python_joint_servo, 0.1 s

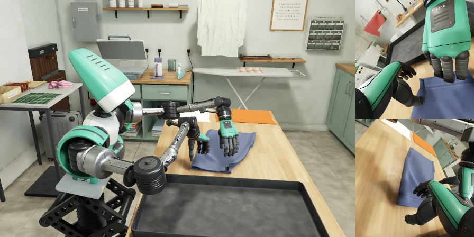R joints 102 31 -81 108 84 -64 16, 470 59 234, 1 0 -100, 46 89 0, 64, tips 15 7 125, 21 85 126, 4 86 126, -12 86 122, -27 85 110. L joints 91 33 -59 76 96 -82 -36, 597 89 248, 1 2 -100, -24 97 1, 64, tips 15 -7 125, 21 -86 125, 4 -86 125, -12 -87 122, -28 -88 109. Torso joints 186. Base. Camera 482 -1138 879, -7 93 -37, 100 8 0
right.servo_j([1.787, 0.546, -1.406, 1.881, 1.463, -1.110, 0.276])
right.gripper.move(0.064)
right.move_thumb(0.015, 0.007, 0.125)
right.move_index(0.021, 0.085, 0.126)
right.move_middle(0.004, 0.086, 0.126)
right.move_ring(-0.012, 0.086, 0.122)
right.move_little(-0.027, 0.085, 0.110)
left.servo_j([1.585, 0.571, -1.037, 1.325, 1.670, -1.427, -0.626])
left.gripper.move(0.064)
left.move_thumb(0.015, -0.007, 0.125)
left.move_index(0.021, -0.086, 0.125)
left.move_middle(0.004, -0.086, 0.125)
left.move_ring(-0.012, -0.087, 0.122)
left.move_little(-0.028, -0.088, 0.109)
torso.move(0.186)
base.move(0.000, 0.000, 0.000)

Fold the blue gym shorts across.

right.servo_j([1.758, 0.515, -1.414, 1.846, 1.472, -1.087, 0.201])
right.gripper.move(0.061)
right.move_thumb(0.015, 0.008, 0.125)
right.move_index(0.021, 0.085, 0.125)
right.move_little(-0.028, 0.088, 0.109)
left.servo_j([1.565, 0.540, -1.061, 1.323, 1.647, -1.420, -0.642])
left.gripper.move(0.061)
left.move_thumb(0.015, -0.008, 0.125)
left.move_index(0.021, -0.085, 0.125)
left.move_middle(0.004, -0.085, 0.125)
left.move_ring(-0.012, -0.086, 0.122)
